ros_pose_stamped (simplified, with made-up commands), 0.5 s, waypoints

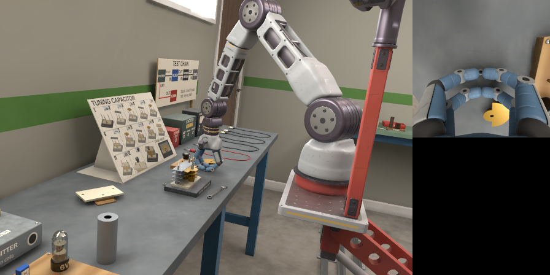R 673 -227 2, 1 -1 -100, 100 -10 1, 4, tips 18 -10 131, 18 10 132, -18 7 130, -18 -7 130. Base. Camera 281 1070 442, 29 -93 -22, -94 -32 9
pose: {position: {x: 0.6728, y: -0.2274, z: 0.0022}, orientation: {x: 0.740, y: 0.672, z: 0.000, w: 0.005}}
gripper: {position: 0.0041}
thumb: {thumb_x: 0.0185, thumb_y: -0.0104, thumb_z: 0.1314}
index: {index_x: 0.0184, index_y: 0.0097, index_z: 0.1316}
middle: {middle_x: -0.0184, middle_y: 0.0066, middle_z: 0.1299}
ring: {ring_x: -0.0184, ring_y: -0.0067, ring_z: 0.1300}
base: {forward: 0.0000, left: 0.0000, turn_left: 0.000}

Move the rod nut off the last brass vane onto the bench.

pose: {position: {x: 0.6730, y: -0.2279, z: -0.0014}, orientation: {x: 0.741, y: 0.671, z: 0.001, w: 0.005}}
gripper: {position: 0.0000}
thumb: {thumb_x: 0.0185, thumb_y: -0.0076, thumb_z: 0.1298}
index: {index_x: 0.0184, index_y: 0.0046, index_z: 0.1290}
middle: {middle_x: -0.0184, middle_y: 0.0053, middle_z: 0.1290}
ring: {ring_x: -0.0184, ring_y: -0.0048, ring_z: 0.1292}
base: {forward: 0.0000, left: -0.0004, turn_left: 0.000}
